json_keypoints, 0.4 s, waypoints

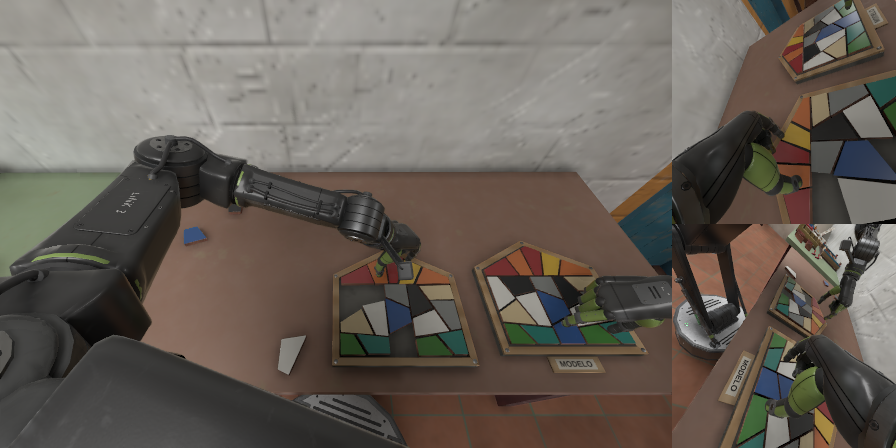R 402 -381 81, 0 0 -100, -18 98 0, 44, tips 15 6 125, 15 87 125, 6 44 74, -10 40 66, -21 39 59. L 428 -9 61, -5 2 -100, -73 68 5, 44, tips 15 -7 124, 15 -87 125, 6 -44 74, -10 -40 66, -21 -39 59. Base. Camera 95 21 605, 58 19 -79, 31 -95 0
{"right": {"points": [401.5, -381.5, 201.5, 407.3, -412.7, 81.3, 395.9, -349.5, 81.6], "thumb": [15.5, 6.3, 124.7], "index": [15.1, 87.3, 125.3], "middle": [6.1, 43.8, 74.0], "ring": [-9.9, 39.9, 65.6], "little": [-21.5, 39.2, 59.2]}, "left": {"points": [434.3, -11.2, 181.0, 405.0, 13.0, 62.8, 451.3, -30.4, 59.5], "thumb": [14.7, -6.7, 124.3], "index": [14.9, -86.7, 125.5], "middle": [6.3, -43.8, 74.1], "ring": [-9.8, -40.1, 66.3], "little": [-21.2, -39.2, 59.4]}, "base": [0.0, 0.0, 0.000]}

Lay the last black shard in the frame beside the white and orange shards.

{"right": {"points": [401.5, -382.0, 201.2, 407.4, -413.2, 81.1, 395.9, -349.9, 81.3], "thumb": [15.2, 6.9, 124.2], "index": [15.1, 87.5, 125.3], "middle": [6.1, 43.8, 74.1], "ring": [-10.0, 39.8, 65.6], "little": [-20.9, 39.2, 58.4]}, "left": {"points": [458.0, 130.2, 181.4, 424.0, 142.6, 62.7, 483.4, 119.8, 60.4], "thumb": [14.7, -6.8, 124.3], "index": [15.1, -85.9, 125.5], "middle": [6.4, -43.8, 73.8], "ring": [-9.8, -40.2, 65.6], "little": [-21.0, -39.1, 59.6]}, "base": [0.0, 0.1, 0.000]}
